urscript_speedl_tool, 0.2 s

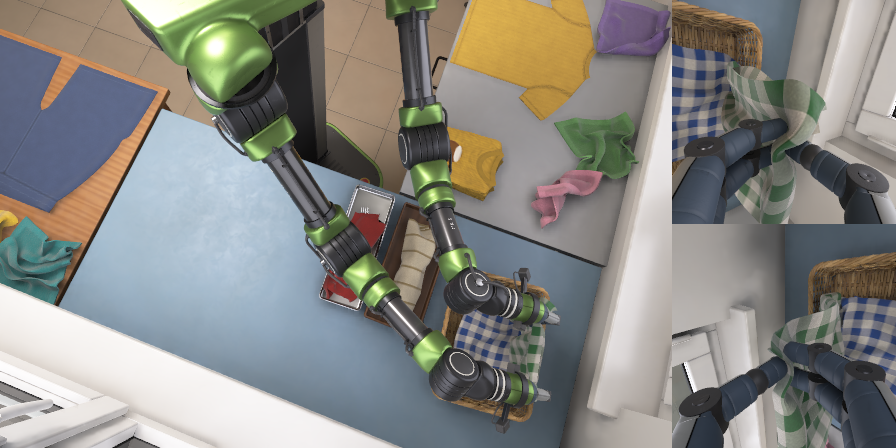R 423 981 -131, 64 76 -14, -73 65 18, 0, tips 0 -6 142, 12 8 145, -12 8 145. L 460 981 16, 63 75 -18, 73 -66 -18, 0, tips 0 6 142, 12 -6 144, -12 -7 144. Base. Camera 1268, 1 97 23, 100 -1 0

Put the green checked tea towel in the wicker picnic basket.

speedl(in_tool([-0.003, 0.050, -0.014, -0.08, 0.01, 0.03]), a=5) # right
rq_move(255) # right
set_thumb([0.000, 0.000, 0.000]) # right
set_index([0.000, 0.000, 0.000]) # right
set_middle([0.000, 0.000, 0.000]) # right
speedl(in_tool([-0.001, -0.046, -0.010, 0.09, -0.03, 0.04]), a=5) # left
rq_move(255) # left
set_thumb([0.000, 0.000, 0.000]) # left
set_index([0.000, 0.000, 0.000]) # left
set_middle([0.000, 0.000, 0.000]) # left
set_base([0.000, 0.000, 0.00])
